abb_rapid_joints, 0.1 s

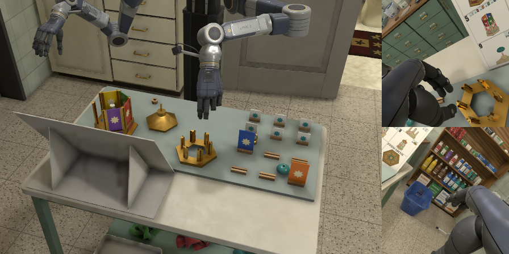R joints 96 32 -45 113 66 -79 -29, 421 -430 1004, 42 5 -90, 90 9 43, 96, tips 15 -12 123, 21 106 124, 4 106 125, -13 107 122, -28 104 102. L joints 48 96 -89 93 60 -74 69, 587 246 1015, 4 1 -100, -95 -32 -4, 19, tips 15 -30 125, 23 -64 126, 6 -64 125, -10 -40 66, -21 -39 59. Torso joints 569. Base. Camera 1598 583 1813, -73 -27 -63, -35 94 1
T_ROB_R: MoveAbsJ [95.7,32.2,-44.5,112.7,66.0,-79.3,-28.7], vmax, fine, tool0;
T_ROB_R: g_MoveTo 96.0;
T_ROB_R: Set_thumb [15.0,-12.0,123.1];
T_ROB_R: Set_index [21.1,105.6,124.2];
T_ROB_R: Set_middle [4.0,106.3,125.3];
T_ROB_R: Set_ring [-12.5,106.7,121.6];
T_ROB_R: Set_little [-28.1,104.4,102.2];
T_ROB_L: MoveAbsJ [48.2,95.7,-89.3,92.6,59.6,-73.7,68.7], vmax, fine, tool0;
T_ROB_L: g_MoveTo 18.7;
T_ROB_L: Set_thumb [15.2,-30.2,124.5];
T_ROB_L: Set_index [23.3,-63.8,125.7];
T_ROB_L: Set_middle [6.1,-63.8,125.2];
T_ROB_L: Set_ring [-10.1,-40.1,65.8];
T_ROB_L: Set_little [-21.3,-38.9,59.3];
Set_torso [568.7];
Set_base [0.0,0.0,0.0];

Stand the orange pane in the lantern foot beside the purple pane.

T_ROB_R: MoveAbsJ [95.7,32.3,-44.5,112.7,66.0,-79.3,-28.5], vmax, fine, tool0;
T_ROB_L: MoveAbsJ [55.2,94.6,-88.8,89.8,62.7,-67.7,57.2], vmax, fine, tool0;
T_ROB_L: g_MoveTo 19.0;
T_ROB_L: Set_thumb [15.1,-29.9,124.5];
T_ROB_L: Set_index [23.3,-64.4,125.7];
T_ROB_L: Set_middle [6.1,-64.3,125.3];
T_ROB_L: Set_ring [-10.2,-40.9,65.5];
T_ROB_L: Set_little [-21.3,-39.3,58.7];
Set_base [-0.2,0.2,0.0];
